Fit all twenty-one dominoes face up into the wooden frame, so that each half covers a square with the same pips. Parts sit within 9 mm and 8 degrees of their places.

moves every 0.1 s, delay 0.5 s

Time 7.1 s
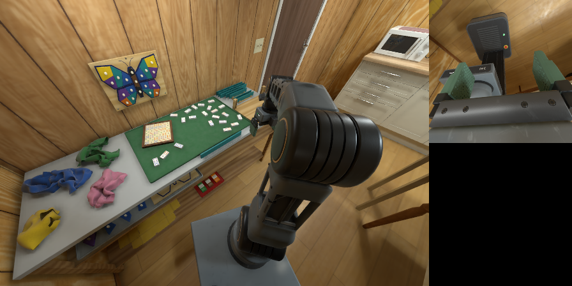C548 R553611363499600499596501528094e535541283

hold
B500500495
B500500483
B500500465
R501500500 B500500449
B500500439
R501500500 B500500434
B500500434
B500500438
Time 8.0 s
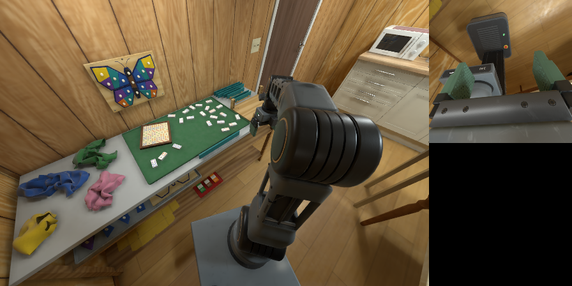C548 R553611363499600499596501528094e535541283

B500500446
B500500459
B500500476
R499500500 B502500491
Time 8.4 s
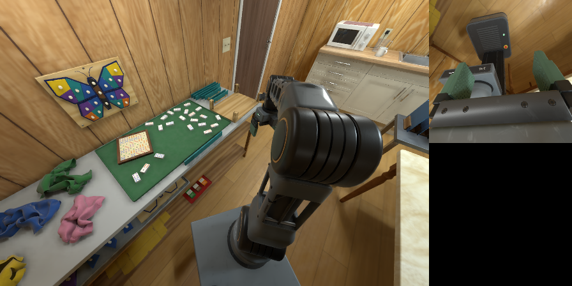C548 R554612363499600499596501528094e535541283

B511500493
R499500501 B526500484
B540499472
R500501503 B550498465
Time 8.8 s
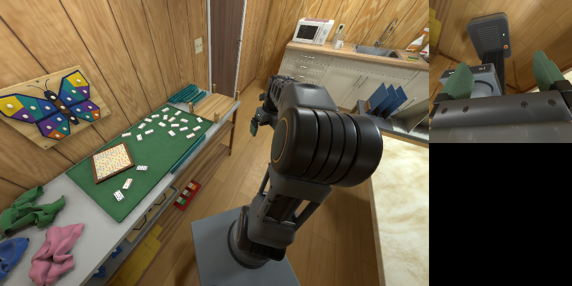C548 R554612363499600499596501528094e535541283

B553498463
B550498467
B542499473
B529499482
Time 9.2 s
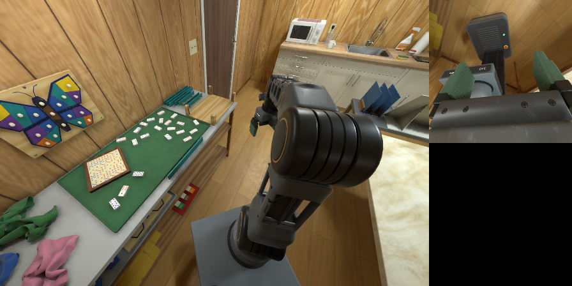C548 R553611363499600500596501528094e535541283

B513500493
R500499498 B503500504
B503500515
B507500525
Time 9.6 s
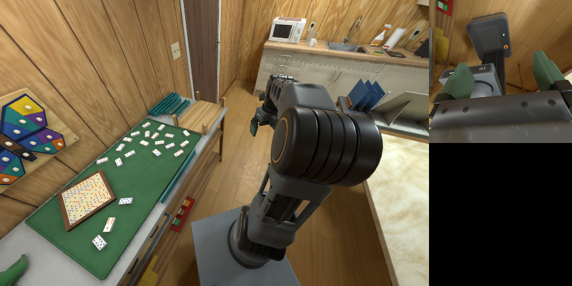C548 R554612363499600499596501528094e535541282

B511500534
R499500500 B514500543
B517501552
B519501560
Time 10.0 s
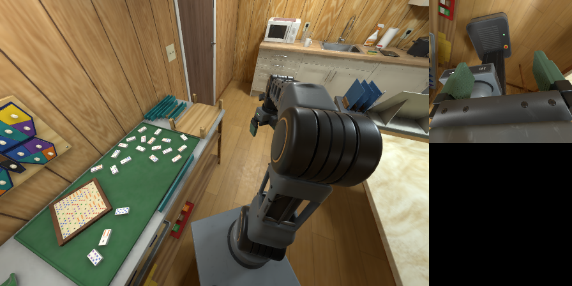C548 R553611364499600500596501528094e535541283

R499500500 B522501566
B523501571
B525502576
B526502580
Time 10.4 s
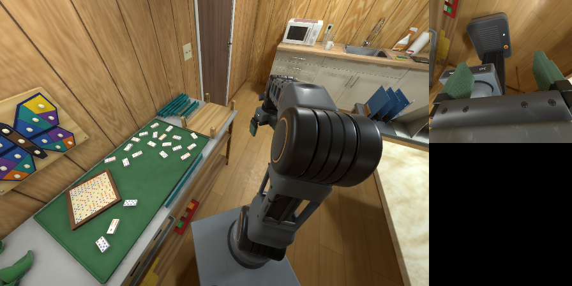C548 R553611363499600499596501528094e535541283

B526502580
B526502580
B526502578
B525502576
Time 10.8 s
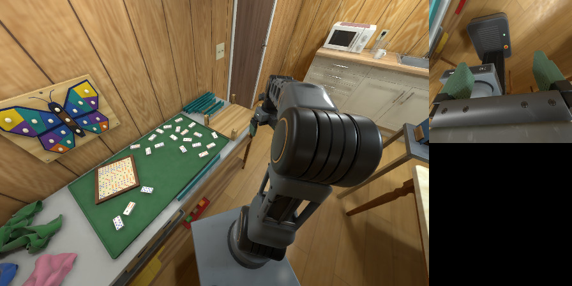C548 R553611363499600499596501528094e535541283

B523502572
B522502566
B520502559
B518501551
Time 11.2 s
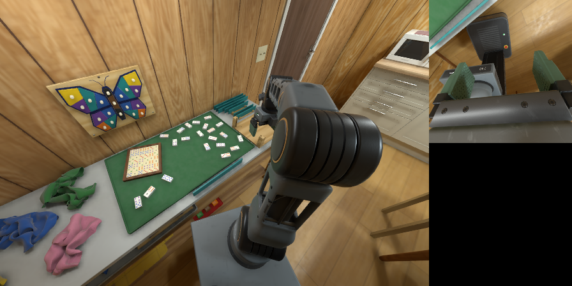C548 R553611363499600499596501528094e536541281

B514501542
B511501534
B508501526
R501500500 B506501515
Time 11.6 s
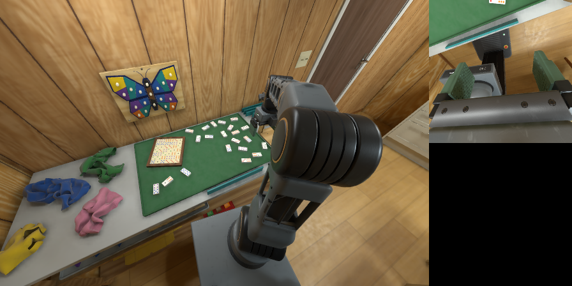C548 R553612363499600499596501528094e535541282

hold
R501500500
hold
hold
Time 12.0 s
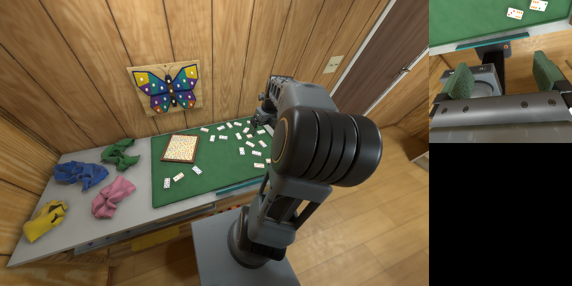C548 R553611363499600499596501528094e535541283

R500500500
hold
hold
hold
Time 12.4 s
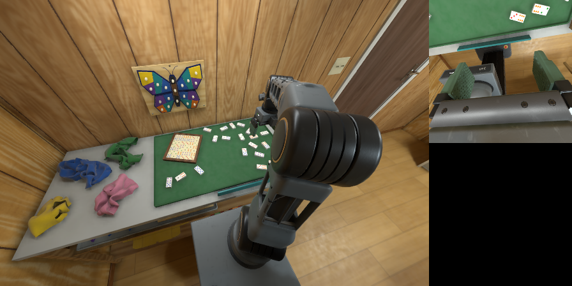C548 R553611363499600499596501528094e535541283

R500501500 B500500500
R500506500e500506500
R500514500e500515500
R500520500e500521500
R500522500e500522500
R500520500e500521500
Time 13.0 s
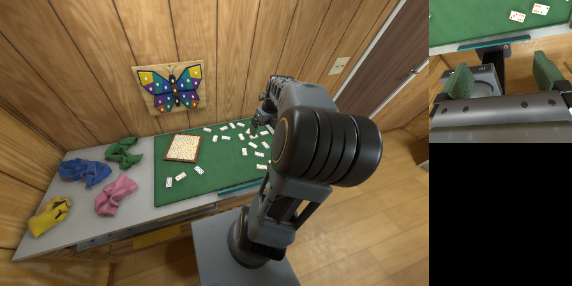C548 R553612363499600499596501528094e535541283

R500514500e500516500
R500506500
hold
hold
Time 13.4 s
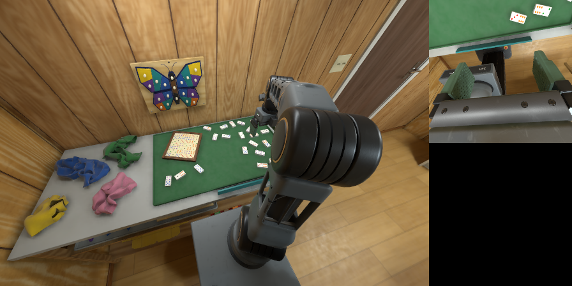C548 R553612363499600499596501528094e535542283

hold
hold
R503503506499496500460
R507506513497492499460
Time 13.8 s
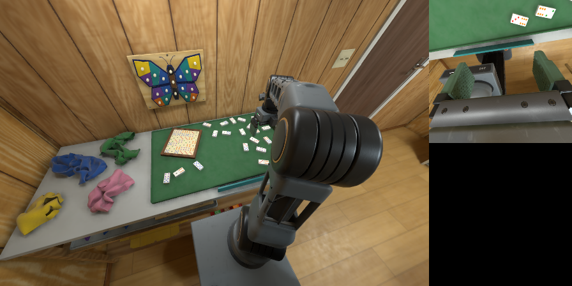C548 R553611363499600499596501528094e535541283

R512512522496487498460
R516516530495481497500
R520519538493476496500
R523522544493473495500
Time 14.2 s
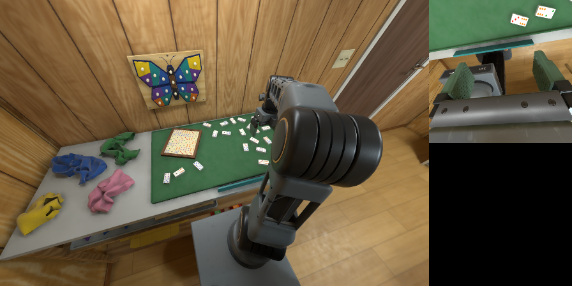C548 R554612364499600499595501530094e535541284

R524525545494472494500
R524525545494472493460
R524526546495471492461
R524528546496471491500
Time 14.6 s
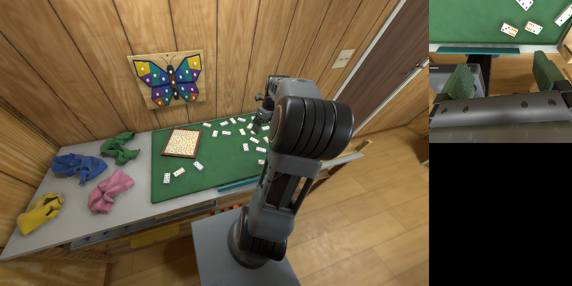C548 R561618377505599491584501555094e539547301

R524529546497471491500
R524530546498471491500
R524532546499471490500
R524533546500472490500
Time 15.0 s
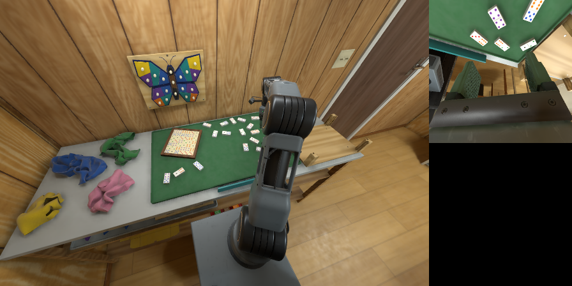C548 R571630396519597486553502585063e544560322

R522534543501474491500
R520533537502477492500
R516529529502481494500
R511525522502486495500
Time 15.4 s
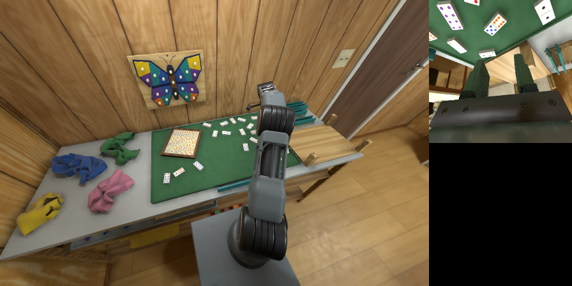C548 R582643416536593494512501599042e546579337

R507520515502491497500
R504514509501495498500
R502507504501498499500
R500503502
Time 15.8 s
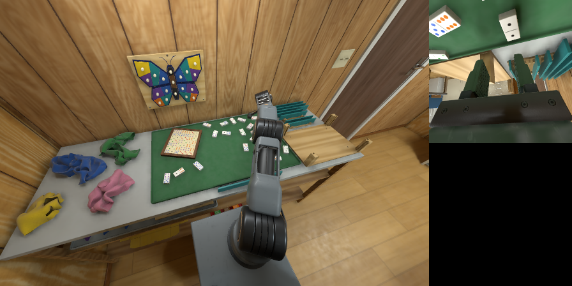C548 R589656431545589508481501598042e549595344

hold
hold
R500507499500499500496
R499513499
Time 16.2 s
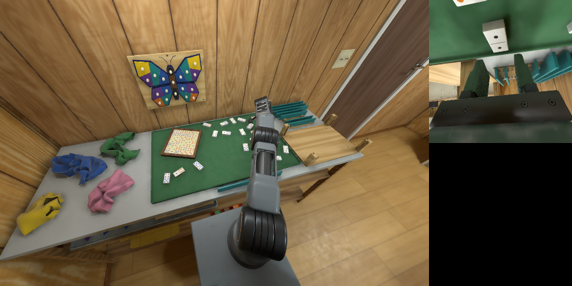C548 R592665436547587515469501595042e550608347

R500514500
R500511500
R500507499
R500504500500500500482
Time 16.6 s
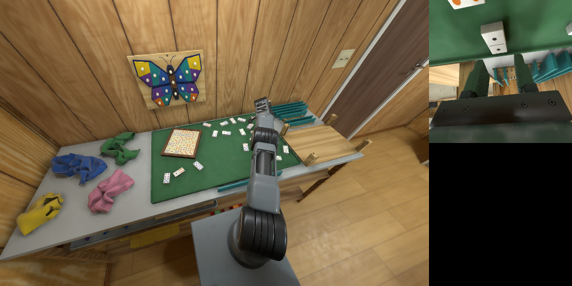C548 R592666436547587515469500595042e550608347

hold
hold
hold
R500499500
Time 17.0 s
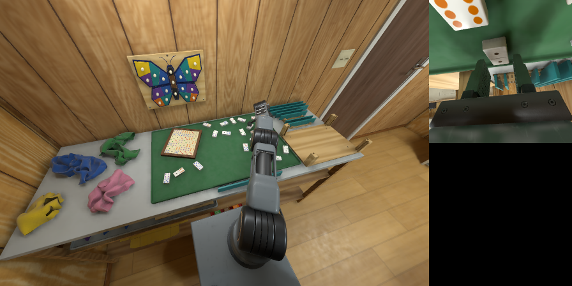C548 R592671436547587515468500595038e550610347

R500492500
R498483499500500500490
R491477498500498501500
R482476498500495500500
R468476496500492500500
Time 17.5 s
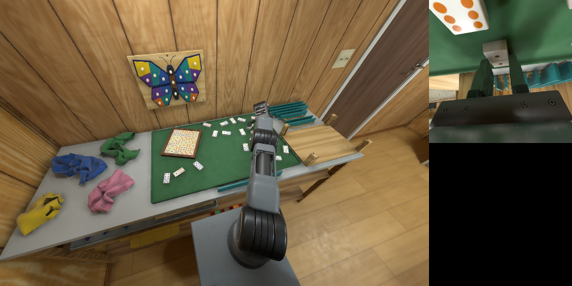C548 R592671436547587515468500595027e550611347

R456479494500489500500
R445487492500485500500
R437496492500483500500
R434500491499483500500
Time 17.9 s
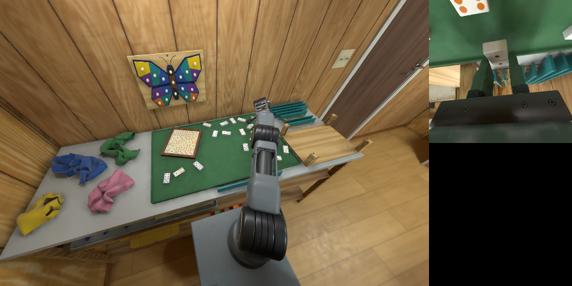C548 R588662436546587517465500594027e548600346

R433500491499483501500
R434500491500482501500
R434500492500482501500
R434500492500482500500
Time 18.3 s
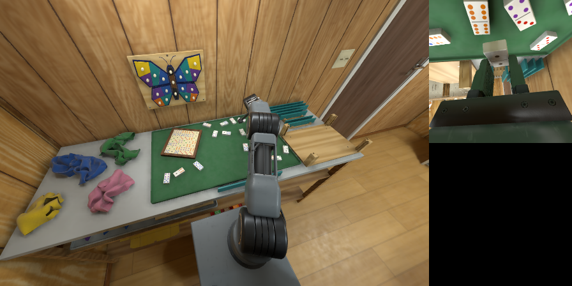C548 R569657433543587526449500586027e541585342

R434500492500483500500
R434500491500483500500
R434500492500482501500
R434501492499482501500
